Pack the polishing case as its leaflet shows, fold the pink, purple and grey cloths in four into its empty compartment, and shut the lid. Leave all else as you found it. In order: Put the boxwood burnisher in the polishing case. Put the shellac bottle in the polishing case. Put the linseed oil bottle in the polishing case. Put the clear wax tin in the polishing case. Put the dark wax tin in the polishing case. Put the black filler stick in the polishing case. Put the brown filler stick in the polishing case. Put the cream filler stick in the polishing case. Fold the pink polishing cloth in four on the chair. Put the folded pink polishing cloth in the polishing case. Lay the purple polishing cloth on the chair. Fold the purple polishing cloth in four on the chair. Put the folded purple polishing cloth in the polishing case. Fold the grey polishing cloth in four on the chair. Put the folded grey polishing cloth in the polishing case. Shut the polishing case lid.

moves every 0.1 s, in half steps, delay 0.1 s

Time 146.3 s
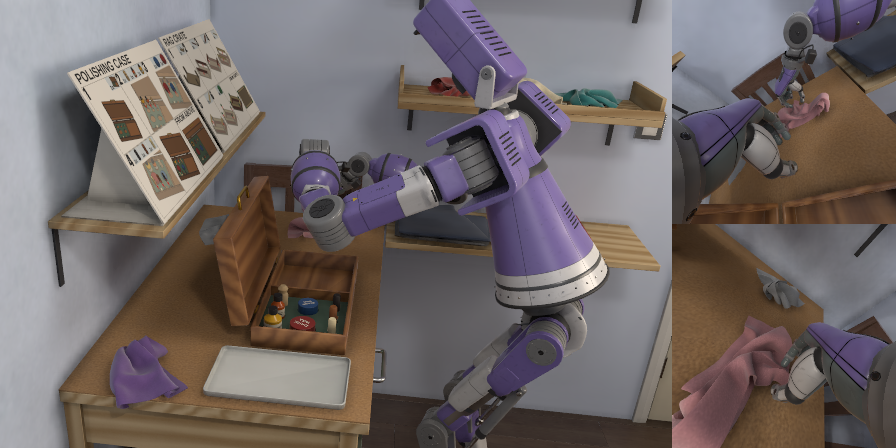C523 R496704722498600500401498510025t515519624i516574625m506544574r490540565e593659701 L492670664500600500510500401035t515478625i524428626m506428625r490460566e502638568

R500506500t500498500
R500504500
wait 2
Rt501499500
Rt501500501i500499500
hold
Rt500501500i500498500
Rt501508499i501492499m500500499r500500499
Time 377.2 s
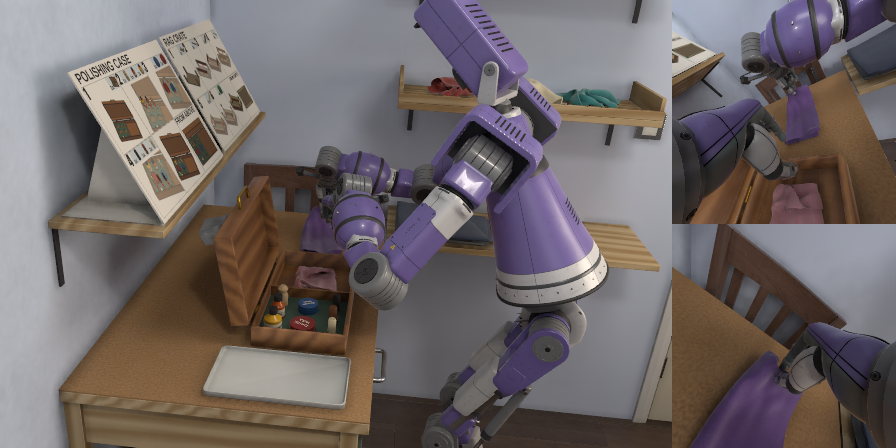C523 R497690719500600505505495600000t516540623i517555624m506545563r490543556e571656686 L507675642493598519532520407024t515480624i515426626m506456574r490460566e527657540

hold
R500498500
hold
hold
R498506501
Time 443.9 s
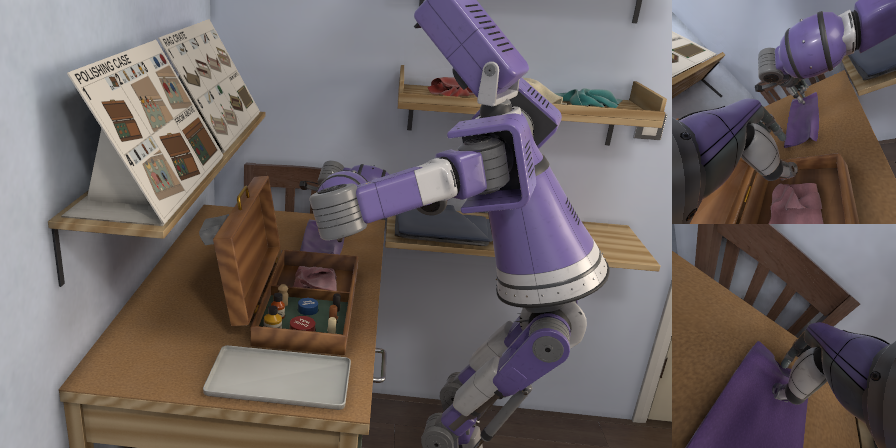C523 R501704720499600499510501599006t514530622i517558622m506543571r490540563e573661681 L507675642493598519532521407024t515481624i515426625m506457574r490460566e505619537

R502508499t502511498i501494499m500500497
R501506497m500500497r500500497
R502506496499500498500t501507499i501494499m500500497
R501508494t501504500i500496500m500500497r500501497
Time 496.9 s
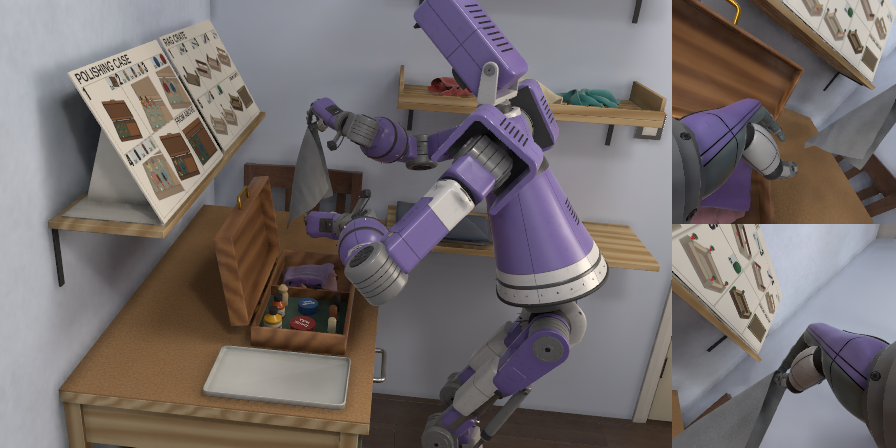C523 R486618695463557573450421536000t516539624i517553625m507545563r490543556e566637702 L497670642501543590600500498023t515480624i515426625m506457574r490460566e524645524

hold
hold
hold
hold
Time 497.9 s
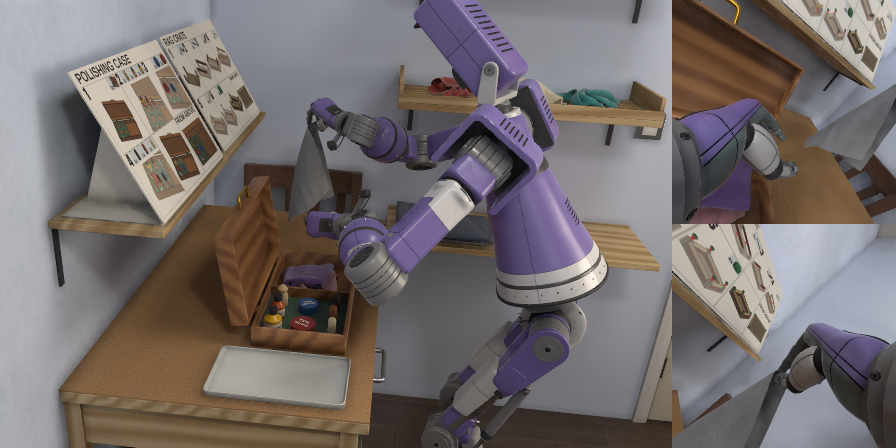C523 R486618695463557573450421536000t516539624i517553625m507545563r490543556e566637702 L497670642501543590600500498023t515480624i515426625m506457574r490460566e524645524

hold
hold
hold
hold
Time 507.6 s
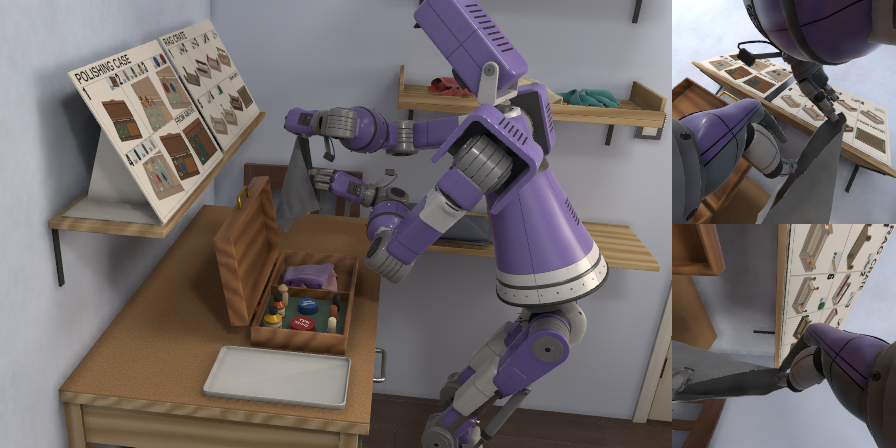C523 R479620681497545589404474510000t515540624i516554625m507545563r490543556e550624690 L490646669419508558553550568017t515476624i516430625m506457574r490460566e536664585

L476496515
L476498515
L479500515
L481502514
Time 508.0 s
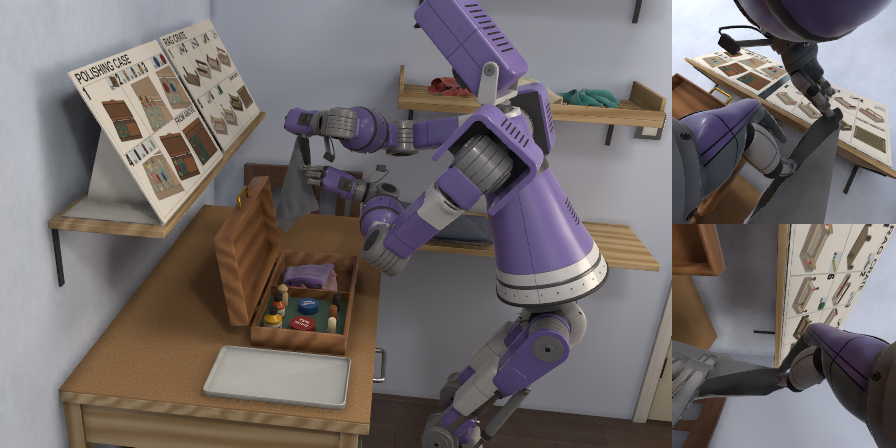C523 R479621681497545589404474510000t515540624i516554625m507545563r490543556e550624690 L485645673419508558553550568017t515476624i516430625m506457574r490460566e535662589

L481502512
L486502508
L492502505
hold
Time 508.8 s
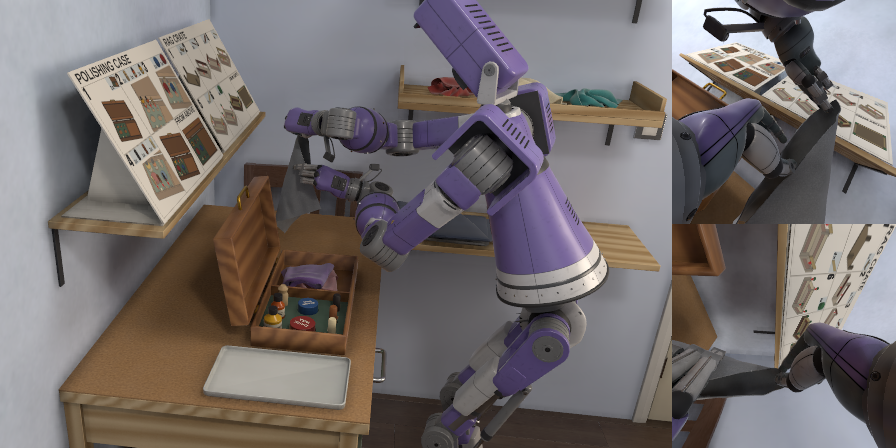C523 R479621681497545589404474510000t515540624i516554625m507545563r490543556e550624690 L482646675419508558553550568017t515476624i516430625m506457574r490460566e535661591

hold
hold
hold
hold
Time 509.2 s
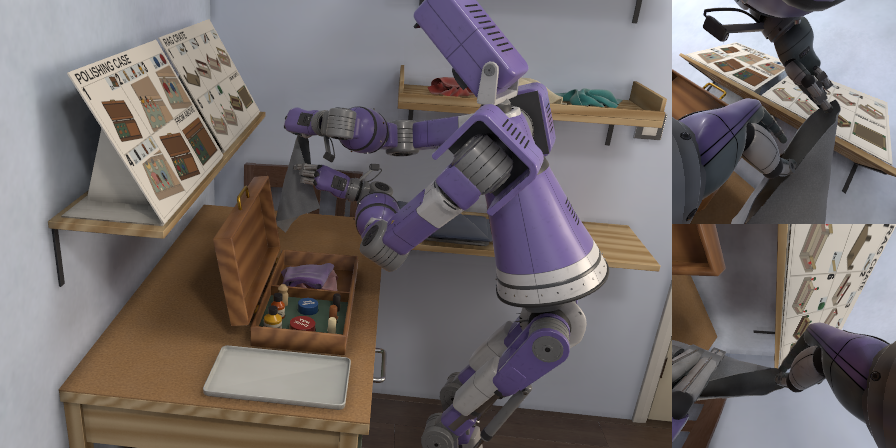C523 R479621681497545589404474510000t515540624i516554625m507545563r490543556e550624690 L482646675419508558553550568017t515476624i516430625m506457574r490460566e535661591

hold
hold
hold
hold
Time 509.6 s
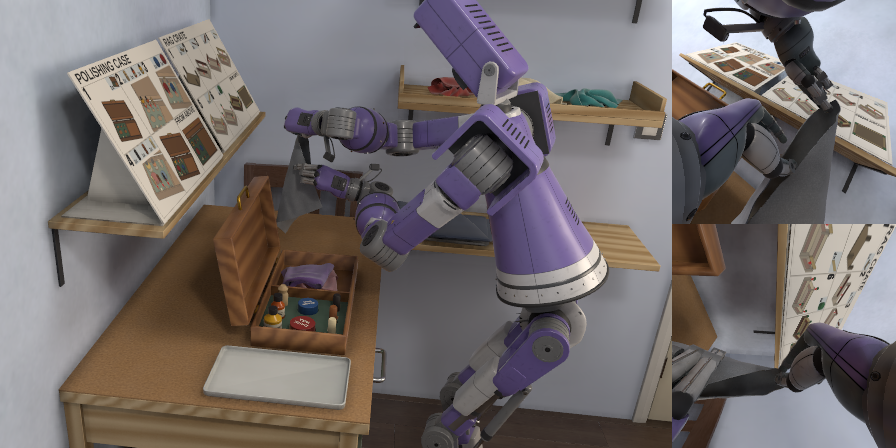C523 R479621681497545589404474510000t515540624i516554625m507545563r490543556e550624690 L482646675419508558553550568017t515476624i516430625m506457574r490460566e535661591

hold
hold
hold
hold
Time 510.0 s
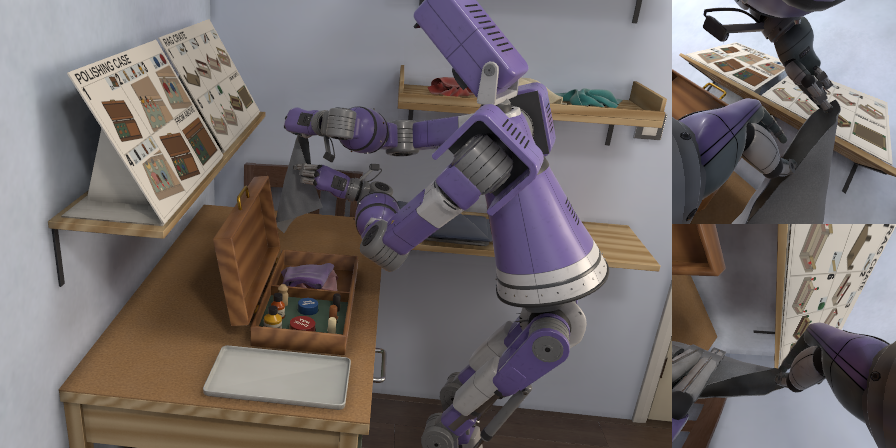C523 R479621681497545589404474510000t515540624i516554625m507545563r490543556e550624690 L482646675419508558553550568017t515476624i516430625m506457574r490460566e535661591

hold
hold
hold
hold
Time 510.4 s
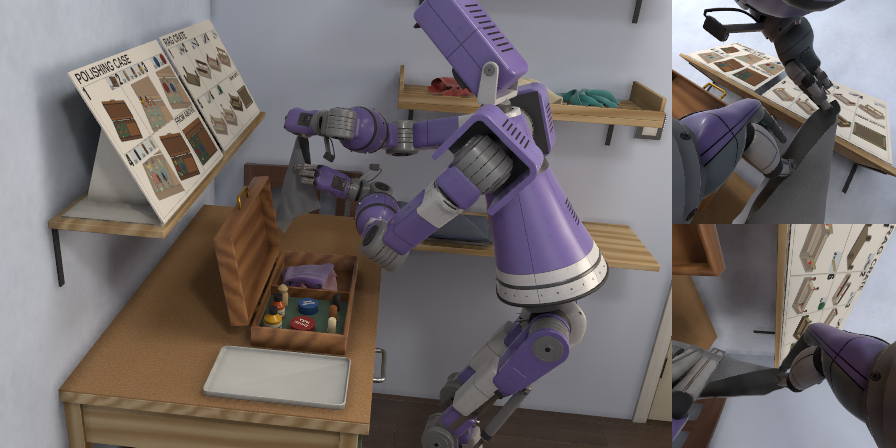C523 R479621681497545589404474510000t515540624i516554625m507545563r490543556e550624690 L482646675419508558553550568017t515476624i516430625m506457574r490460566e535661591

hold
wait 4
L500502500t500498500i500501500
L502508499t500494499i500506499m500500499r500500499
L504516500t500498500i500502500m500499500r500500501e497498499
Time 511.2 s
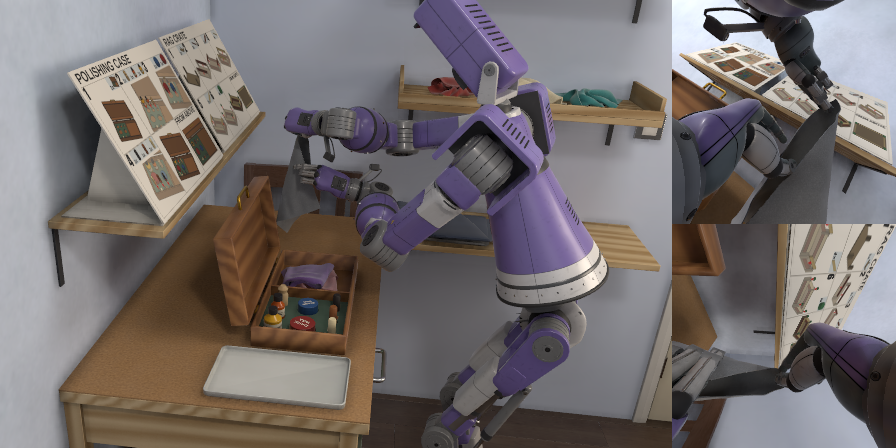C523 R479621681497545589404474510000t515540624i516554625m507545563r490543556e550624690 L482647675419508558553550568014t515474624i516432625m506457574r490460566e535661591

L506522499t500492498i500508498m500500498r500500498e494498499
L505526497t500501500i499500500m500500501r500500501e500502500
L506530499t500495499i500505499m500500499r500500499e507504500
L506526499t500503501i500498501m500500502r500500501e506502501
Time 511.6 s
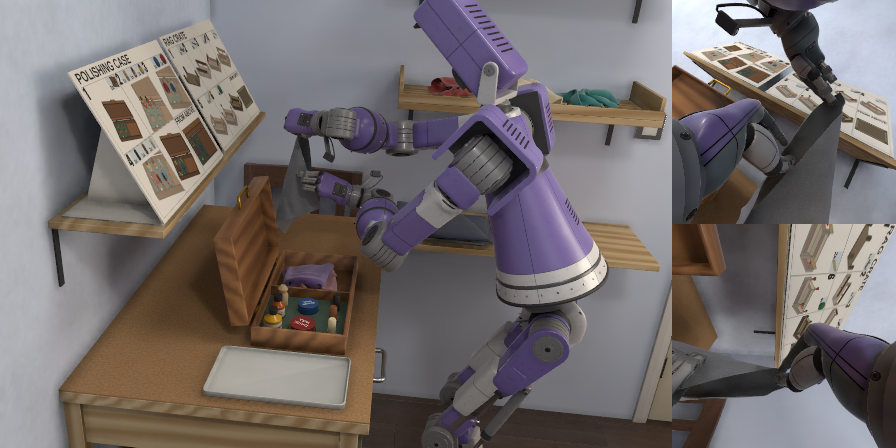C523 R479620681497545589404474510000t515540624i516554625m507545563r490543556e550624690 L483652675419508558553550568009t515470623i515436625m506457573r490460566e535661590

L506526499t500499500i500501500m500500501
L506526499502500499500t501493498i501507498m500500499r500500498e503504501
L506524499503500498500t500501500i500499500m500499501r500500501e503504501
L505522497502502496500t500495499i500505499m500499500r500500499e506506499
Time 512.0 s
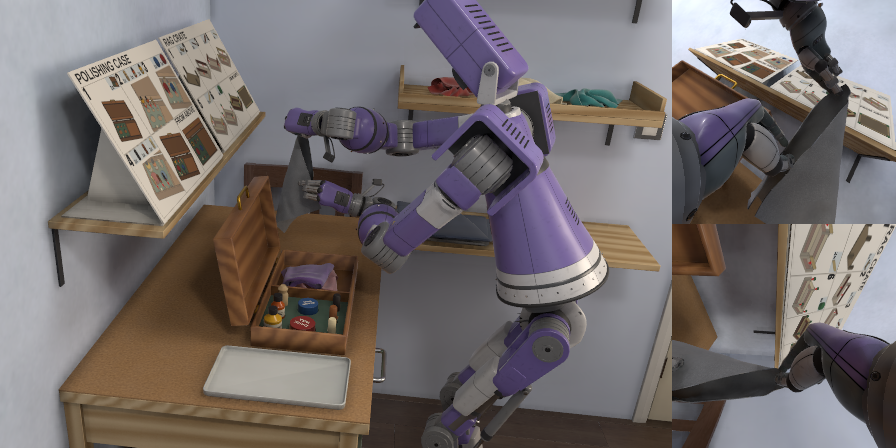C523 R479621681497545589404474510000t515540624i516554625m507545563r490543556e550624690 L485658674419508558554549569003t516466623i516440624m506457573r490460565e536662590

L507524496504502495500t500490497i501510497m500500497r500500497e508506495
L507524496507502496500t501484496i502516495m500500497r500500497
L508524497507502496500t501487496i502512496m500500497r500500497
L508522497506502494500m500500497r500500497
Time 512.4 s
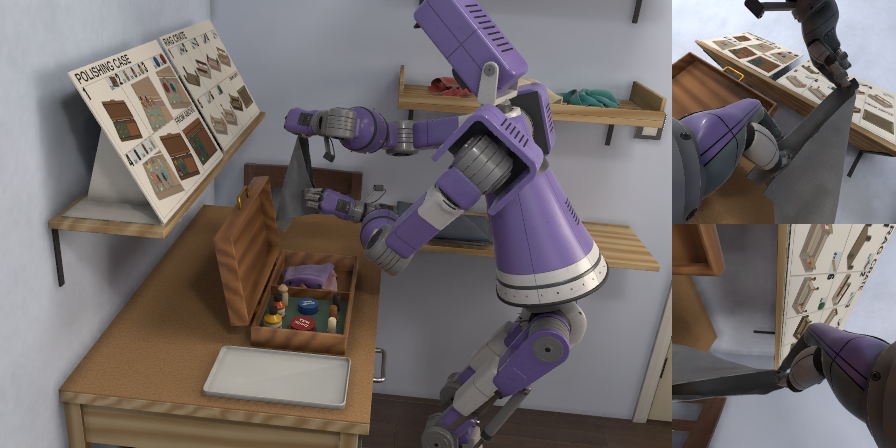C523 R479621681497545589404474510000t515540624i516554625m507545563r490543556e550624690 L486663674420508560556545570000t515460621i517445623m506456570r490460562e538663590

L505520497504502495500t501492497i501508497m500500497
Rt500509497i501491497 L503516498503502498500t501495499i501505499m500500497r500499497
Rt501511496i502490496 L502514496t500498500i500502500m500500497r500499497
Rt500514495i502488495 L503510498501500497500t499501501i500501500m500500497
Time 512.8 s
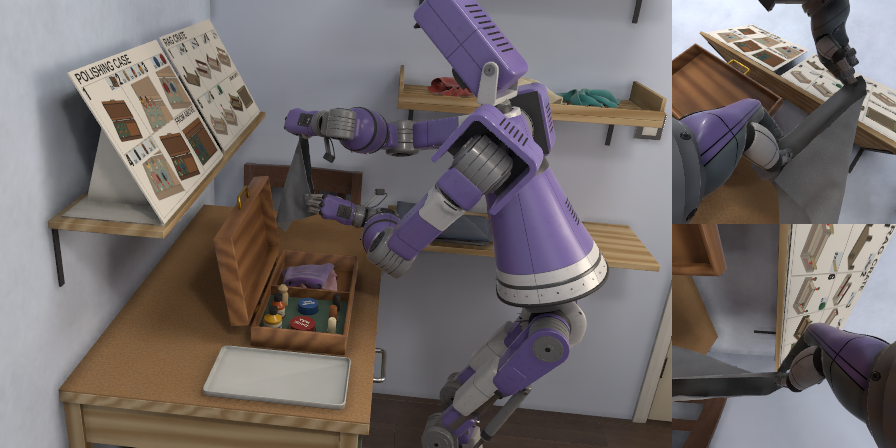C523 R479621681497545589404474510000t516539624i517552625m507545563r490543556e550624690 L487666673421508561558541570000t517459622i517445623m506456566r490459558e539664589

Rt501516494i503486494 L502504499t499502501i500500501m500499498r500499499
Rt501518493i503484493 Lt499503501i500499501m500499500r500499501
Rt500512496i501490496 Lm500500502r500500502
Rt499508497i499493497 Lt499502501m500501503r500501503
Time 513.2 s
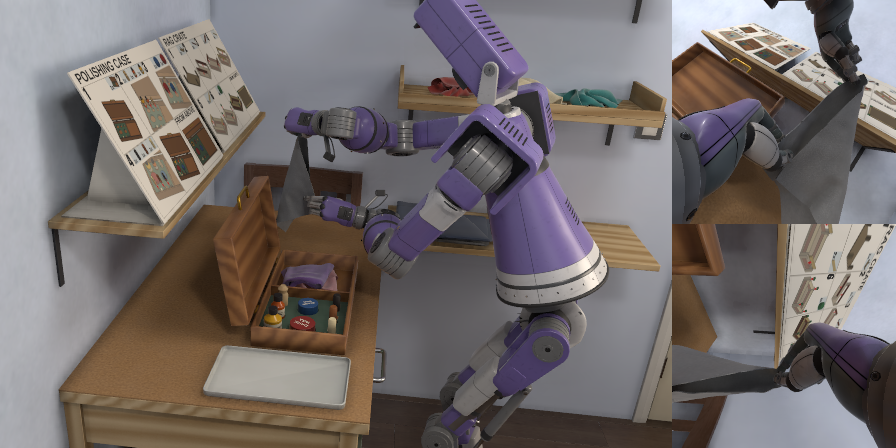C523 R479620681497545589404474510000t517540624i518552625m507545563r490543556e550624690 L487667673421508561559541570000t516462623i516444625m506455566r490458558e540665589

Li499499500m500501504r500501503
Lt499501501r500501503
Lt499504501i499496501m500500503r500501506
Lt500506501i499494501
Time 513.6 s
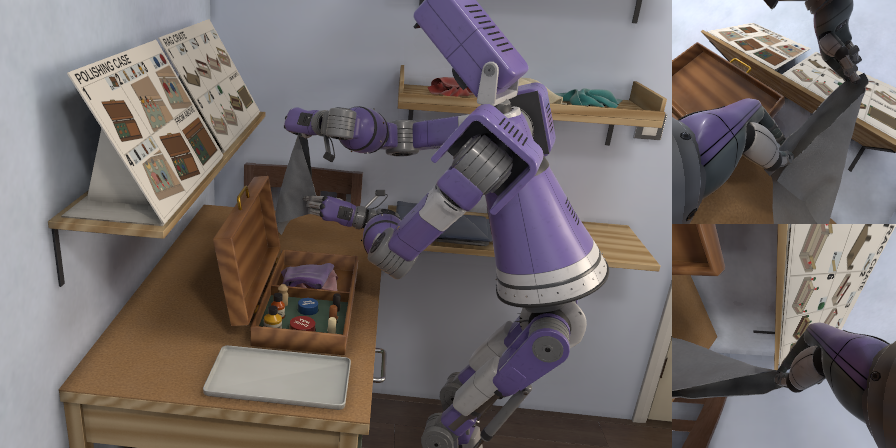C523 R479621681497545589404474510000t516540624i517553625m507545563r490543556e550624690 L487667673421508561559541570000t515464624i516442625m506457570r490460563e540665589

Lm500500502
Lm500500502
Li500499500m500500502
Lm500500502
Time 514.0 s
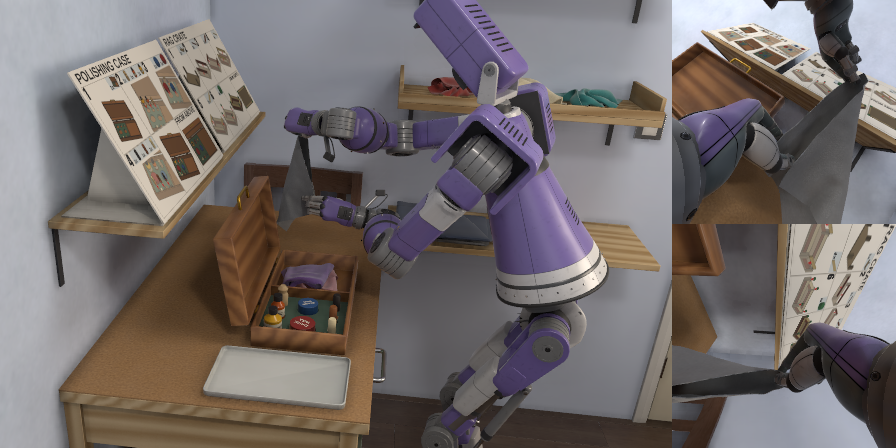C523 R479621681497545589404474510000t516540624i517553625m507545563r490543556e550624690 L487667673421508561558541570007t515469625i515438626m506456572r490460566e539665589

Lm500500502
hold
hold
hold
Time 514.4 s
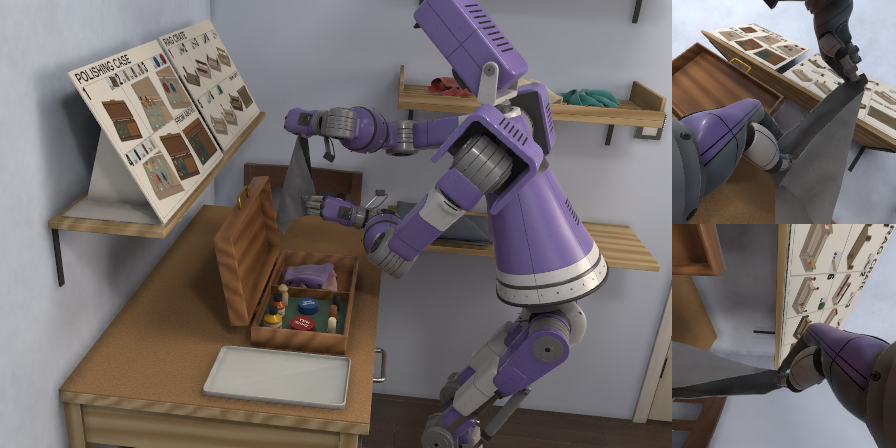C523 R479621681497545589404474510000t516540624i517553625m507545563r490543556e550624690 L487667673421508561558541570007t515469625i515437626m507457574r490460566e539665589

hold
hold
hold
hold
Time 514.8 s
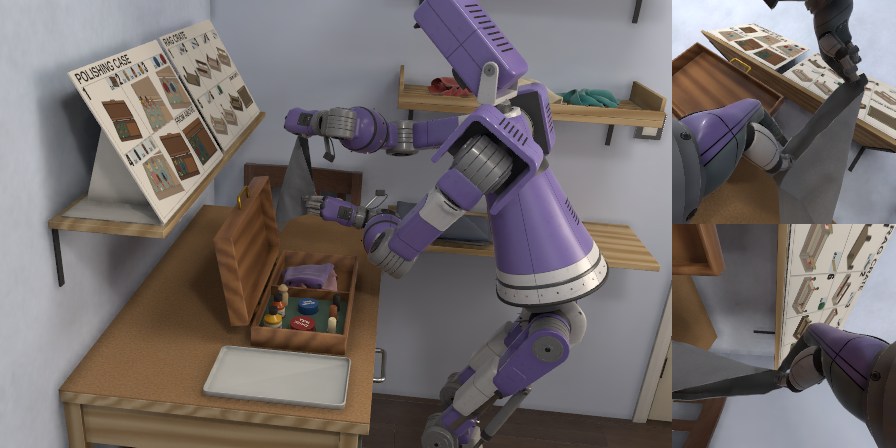C523 R479621681497545589404474510000t516540624i517553625m507545563r490543556e550624690 L487667673421508561558541570007t515469625i515437626m507457574r490460566e539665589

hold
hold
hold
hold
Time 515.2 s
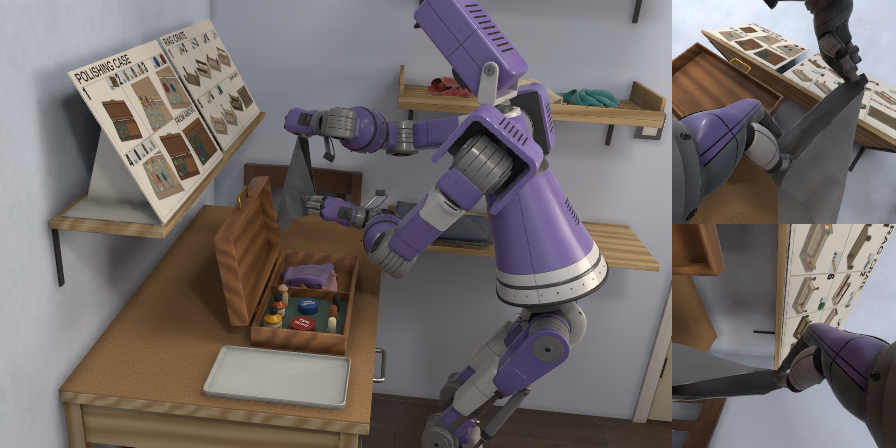C523 R479621681497545589404474510000t516540624i517553625m507545563r490543556e550624690 L487667673421508561558541570007t515469625i515437626m507457574r490460566e539665589

hold
hold
hold
hold
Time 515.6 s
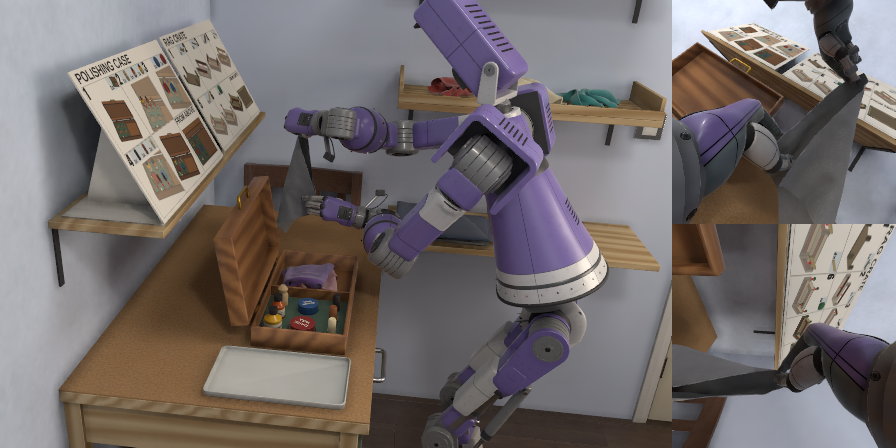C523 R479621681497545589404474510000t516540624i517553625m507545563r490543556e550624690 L487667673421508561558541570007t515469625i515437626m507457574r490460566e539665589

hold
hold
hold
hold
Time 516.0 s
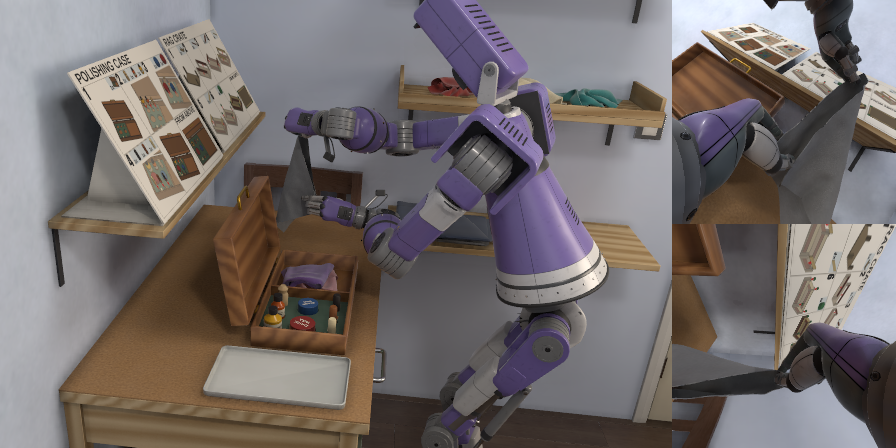C523 R479621681497545589404474510000t516540624i517553625m507545563r490543556e550624690 L487667673421508561558541570007t515469625i515437626m507457574r490460566e539665589

hold
hold
hold
hold
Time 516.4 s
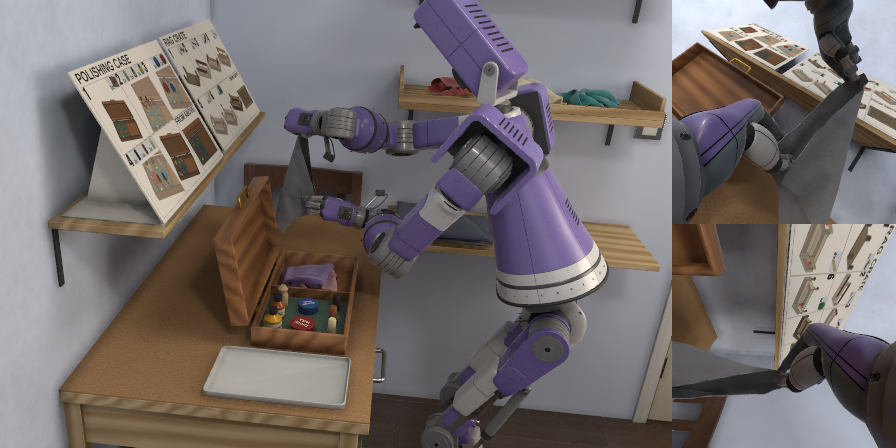C523 R479621681497545589404474510000t516540624i517553625m507545563r490543556e550624690 L487667673421508561558541570007t515469625i515437626m507457574r490460566e539665589

hold
hold
hold
L500502500
L502504499
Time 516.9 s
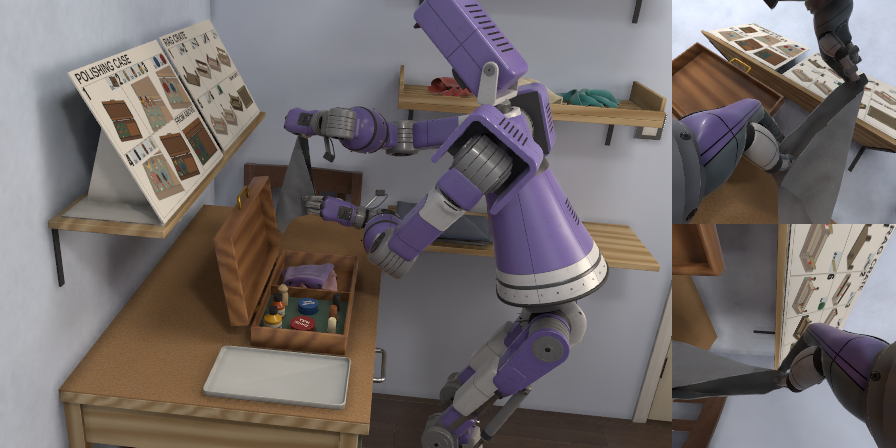C523 R479621681497545589404474510000t516540624i517553625m507545563r490543556e550624690 L487667673421508561558541570007t515469625i515437626m507457574r490460566e540665589

L504506500
L506510499
L508512497
L508512497e494496499
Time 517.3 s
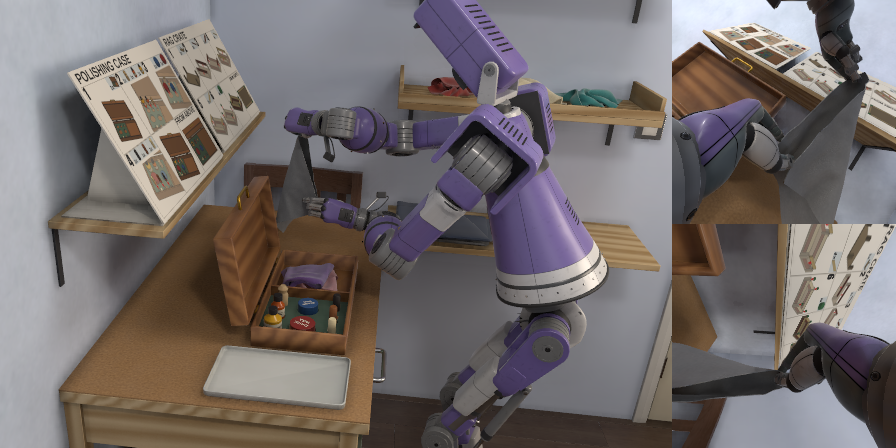C523 R479621681497545589404474510000t516540624i517553625m507545563r490543556e550624690 L489669673421508561559541570007t515469625i515437626m507457574r490460566e541665589

L506510499e489494502
L504510500e491496501
L504508500e497498499
L504504500
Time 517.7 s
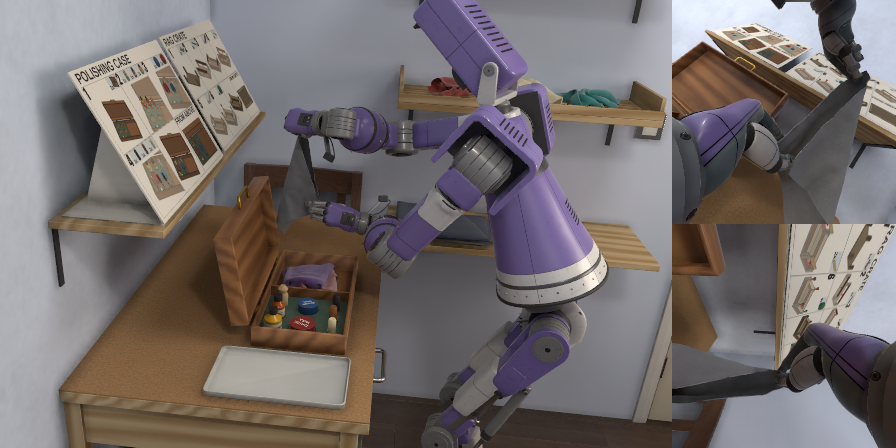C523 R479621681497545589404474510000t516540624i517553625m507545563r490543556e550624690 L490671672421508561558541570007t515469625i515437626m507457574r490460566e539664589

hold
hold
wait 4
L501502497t500499500i500501500
L504502495
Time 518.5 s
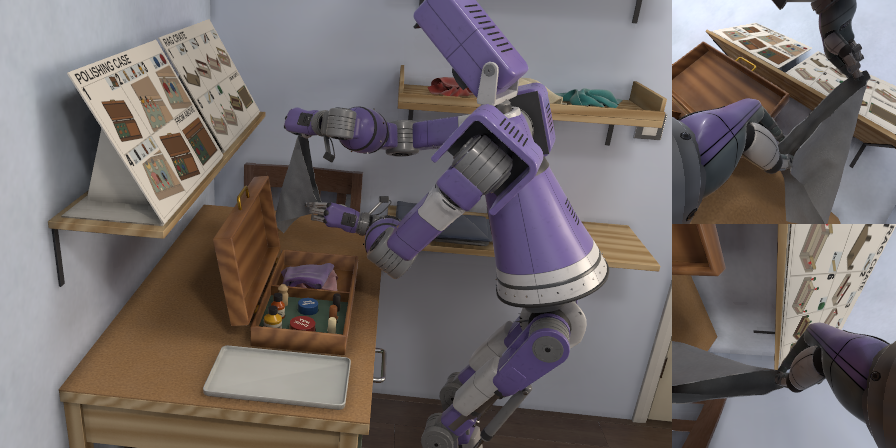C523 R479621681497545589404474510000t516540624i517553625m507545563r490543556e550624690 L490671672421508561558541570007t515469625i515437626m507457574r490460566e539664589

L506502494
hold
hold
Lt500498500i500501500
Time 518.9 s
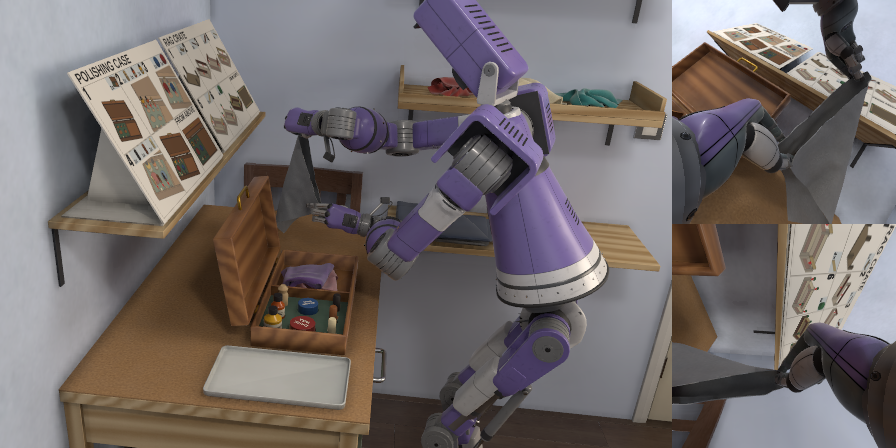C523 R479621681497545589404474510000t516540624i517553625m507545563r490543556e550624690 L491671671421508561559541570005t515468625i516438626m507457574r490460566e539665588

Lt500494498i500505498m500500499r500500499
Lt500497500i500503500m499500500r500499500
Lt500497499i500503499r500499500
Lt501492498i501507498m500500498r500500498
Lt500499500i500500501m501500500r500501500
Lt500495499i501505499m500500499r500500499
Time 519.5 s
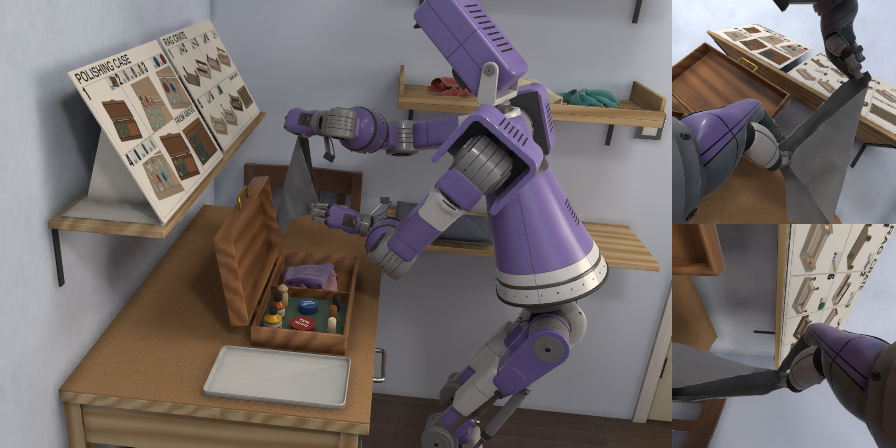C523 R479621681497545589404474510000t516540624i517553625m507545563r490543556e550624690 L491671671421508561558541570000t516460623i516445624m506456573r490459565e539665588

Lt501488496i502512496m500500497r500500497
Li502513495r500500497
Lt502484493i503516493m500500497r500500497
Lm500500497r500500497
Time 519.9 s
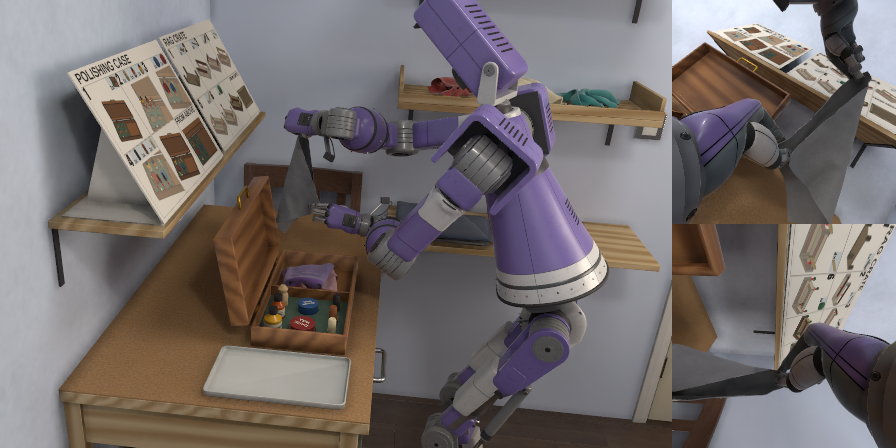C523 R479621681497545589404474510000t516540624i517553625m507545563r490543556e550624690 L491671671421508561558541570000t516459623i516446624m506456570r490460562e539665588

Lm500500497
Lm500500497r500499497
Lm500500497r500499497
Lm500500497
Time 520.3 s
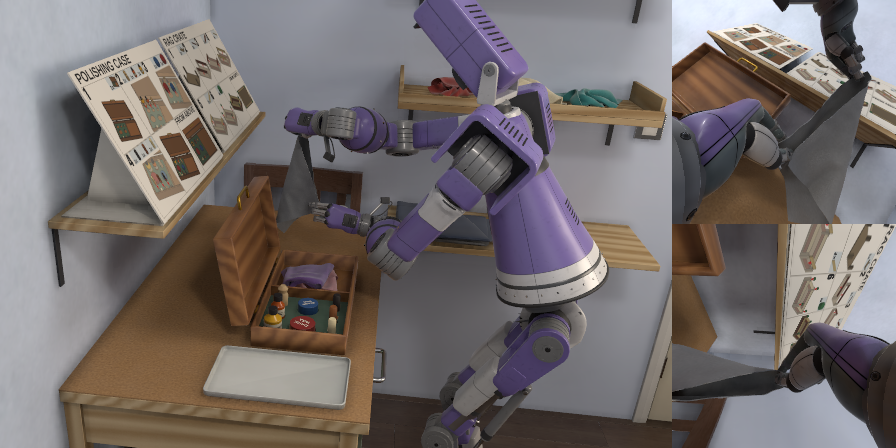C523 R479621681497545589404474510000t516540624i517553625m507545563r490543556e550624690 L491671671421508561558541570000t517459623i519446625m506456567r490459559e539665588

Lm500500497r500499498
Lm500499498
Lr500499499
Lm500499499
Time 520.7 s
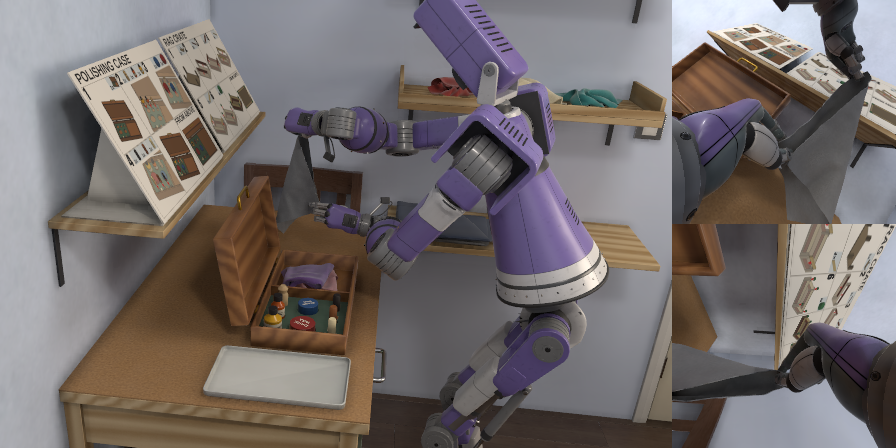C523 R479621681497545589404474510000t516540624i517553625m507545563r490543556e550624690 L491671671421508561558541570000t517459623i519446625m506455563r490457556e539665588

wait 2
R499502503499500503500 L501498497497502499500
R501502506497502507500 L501496497496506498500
R504504514491502513500 L501496494492510495500
R504506518488502519500 L503494493489512493500
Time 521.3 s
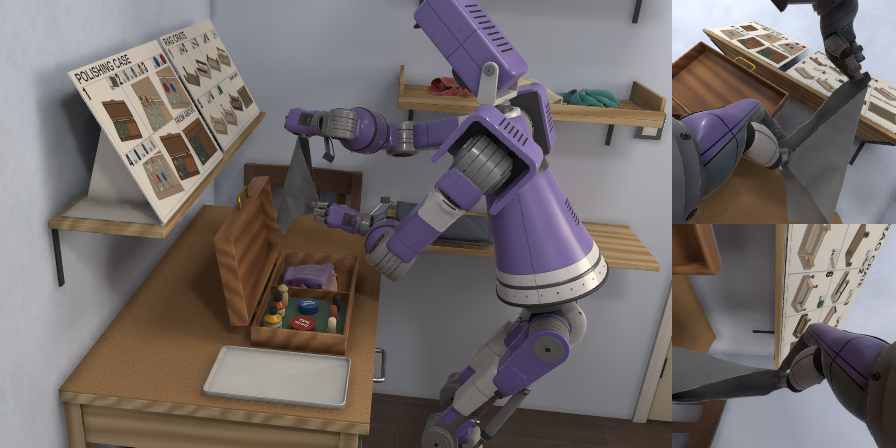C523 R479621682495548588406469512000t516540624i517553625m507545563r490543556e551626692 L491671671424512564562542566000t517459623i519446625m506455562r490457556e538665585

R506508520488504522500 L503492493487514491500
R507508522486504523500 L502492492486514490500
R505508523486504523500 L502492492486514490500
R505508523486504523500e522514520 L502492492487516491500
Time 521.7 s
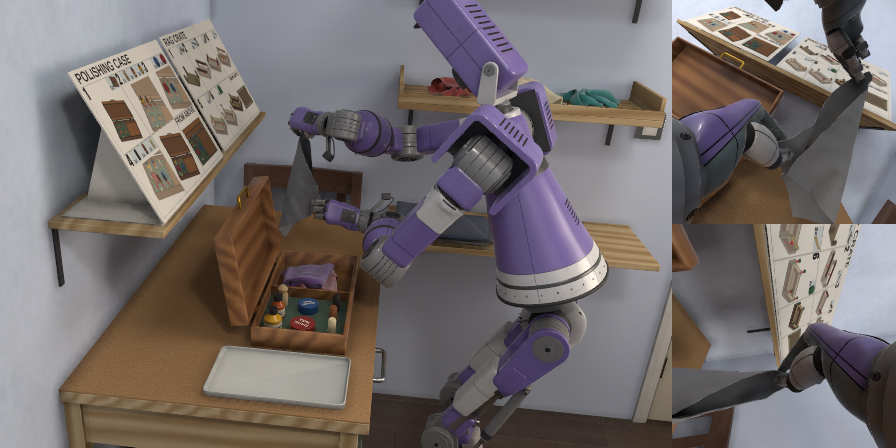C523 R480623687488555583413455518000t516540624i517553625m507545563r490543556e556630695 L492670669432524569571543555000t517459623i519446625m506455562r490457556e534665577

R506508525486504523500 L502490492487516491500
R507510522486502523500 L503490493486514490500
R507510522487504525500 L503490493485514491500
R508510524486504523500 L501490494486516492500e474482469
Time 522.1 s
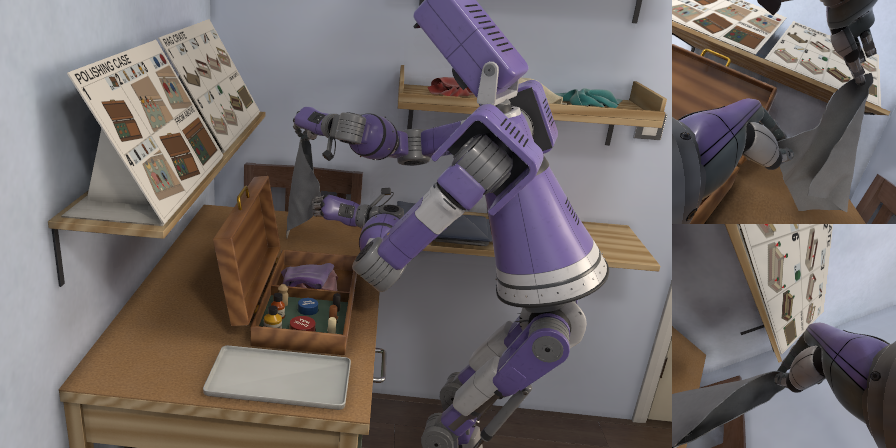C523 R481625692480561577422442525000t516540624i517553625m507545563r490543556e561634699 L493668668442536573580543542000t517459623i519446624m506455562r490457556e529663570

R509512525487496520500 L500488493482518494500
R511516526490490518500 L500486493476518496500
R512518528491488515500 L503484493475518497500
R512516530489488516500 L501482494476520499500
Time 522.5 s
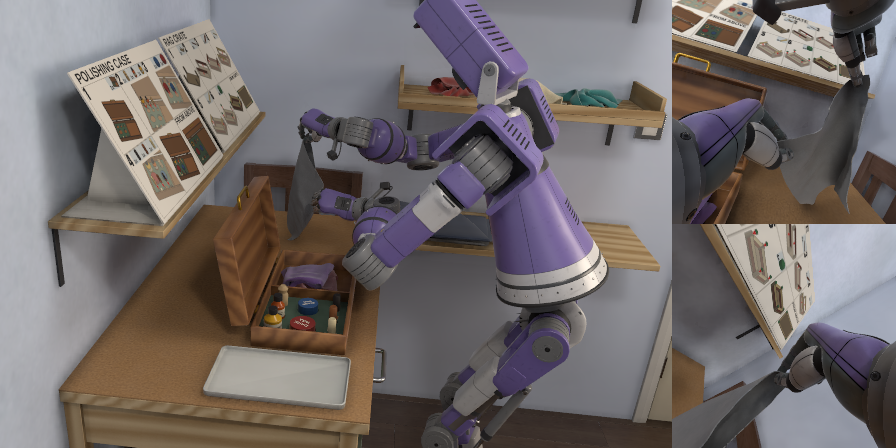C523 R483629697467563570430434527000t516540624i517553625m507545563r490543556e570638704 L494665667454550573586546523000t517459623i519446624m506455562r490457556e523658564

R514516529489488516500 L500484496476520499500
R514518529489488516500e557506535 L500482496474520500500
R512518528490488514500 L501482494476518499500
R513516525490488514500 L502482496477518498500t501484494e468462487
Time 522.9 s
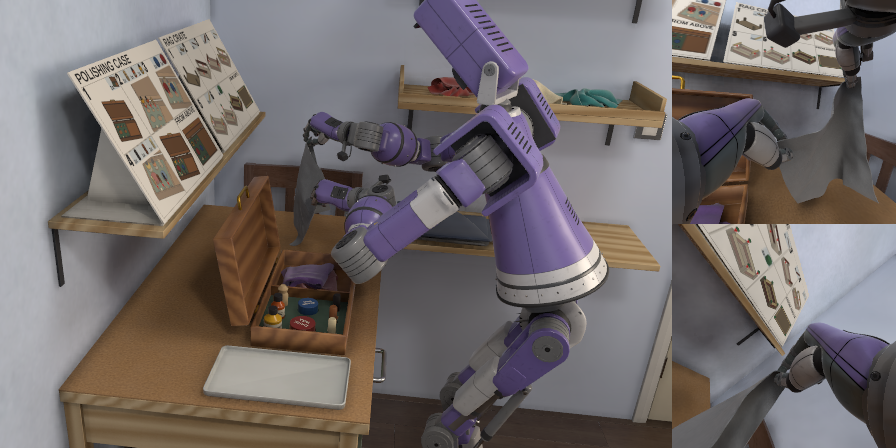C523 R485632703454564561435428526000t516540624i517553625m507545563r490543556e582640711 L494662665464563569588548502000t516459623i519447624m506455562r490457556e517651559

R509512518493492511500 L501488497483514499500e473468491
R505508511497494507500 L499492498488508500500
L499496498
R501500502498500501500
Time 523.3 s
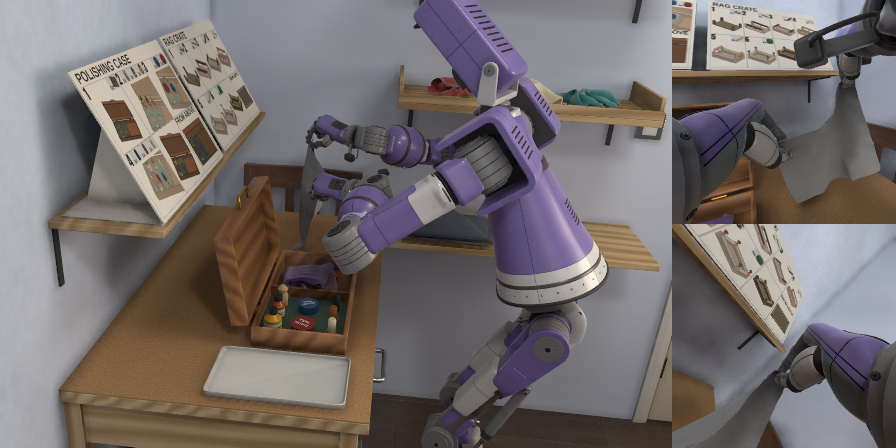C523 R486634705447563556438426525000t516539624i517552625m507545563r490543556e588641714 L495660665469570565588547491000t516458623i519446624m506455562r490457556e513646558

hold
R500500500
hold
Re502506496
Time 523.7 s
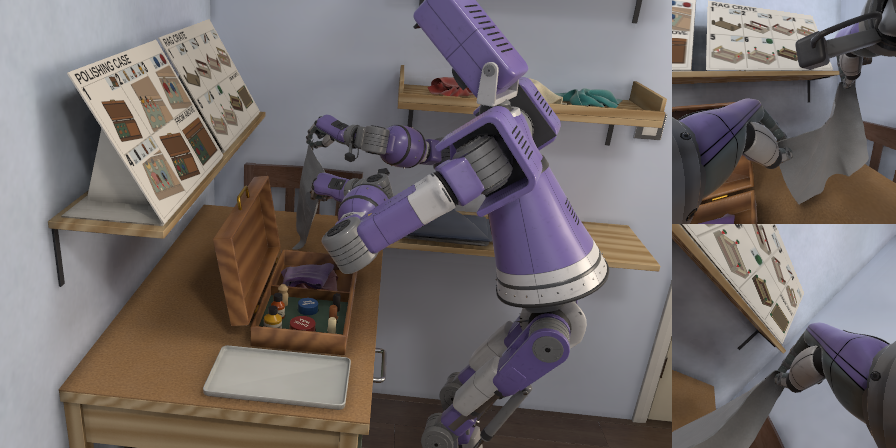C523 R486634706447564556438426526000t516539624i517552625m507545563r490543556e588641714 L495661665469570565588547491000t516458623i519446624m506455562r490457556e513646558

Re504528481
Re505548466
Rt500509497i501492497e504556457
Re502554454
